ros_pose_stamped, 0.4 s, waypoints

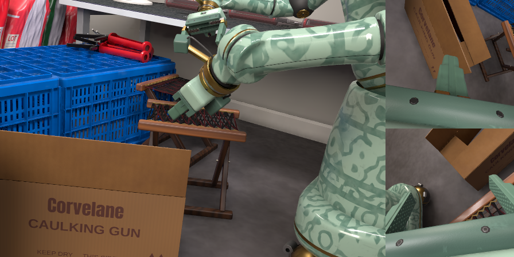R 598 9 545, -30 71 -63, 94 11 -33, 110. L 365 469 482, 70 -23 -67, -3 -96 29, 0. Camera -81 1184 725, 47 -83 -31, -84 -52 12
right_pose: {position: {x: 0.5985, y: 0.0092, z: 0.5445}, orientation: {x: -0.651, y: -0.627, z: -0.154, w: 0.399}}
right_gripper: {position: 0.1100}
left_pose: {position: {x: 0.3651, y: 0.4691, z: 0.4822}, orientation: {x: 0.914, y: 0.045, z: 0.378, w: 0.142}}
left_gripper: {position: 0.0000}

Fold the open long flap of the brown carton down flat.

right_pose: {position: {x: 0.5987, y: 0.0089, z: 0.5445}, orientation: {x: -0.651, y: -0.627, z: -0.155, w: 0.399}}
left_pose: {position: {x: 0.4674, y: 0.4743, z: 0.3728}, orientation: {x: 0.947, y: 0.059, z: 0.316, w: 0.012}}
left_gripper: {position: 0.0005}
